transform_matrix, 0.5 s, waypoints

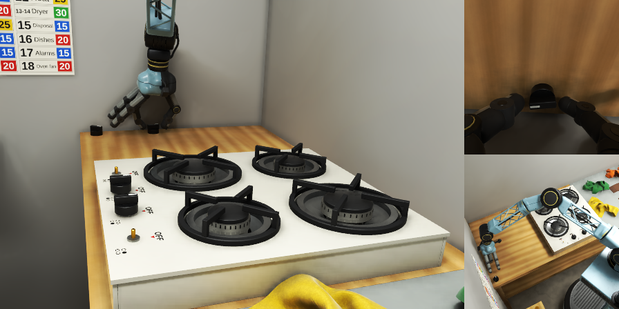R 777 481 33, 3 21 -98, -96 29 3, 44, tips 0 -35 176, 30 125 157, 0 33 178, -30 125 157. Camera 110 -737 365, 60 74 -30, 78 -62 4
matrix: -0.291 -0.956 0.029 0.777 -0.935 0.291 0.206 0.481 -0.205 0.032 -0.978 0.033; gripper: 0.044; thumb: 0.000 -0.035 0.176; index: 0.030 0.125 0.157; middle: 0.000 0.033 0.178; ring: -0.030 0.125 0.157

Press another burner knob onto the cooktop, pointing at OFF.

matrix: -0.291 -0.956 0.031 0.777 -0.934 0.290 0.207 0.482 -0.207 0.031 -0.978 0.029; gripper: 0.016; thumb: 0.000 -0.015 0.171; index: 0.030 0.122 0.160; middle: 0.000 0.005 0.170; ring: -0.030 0.122 0.160
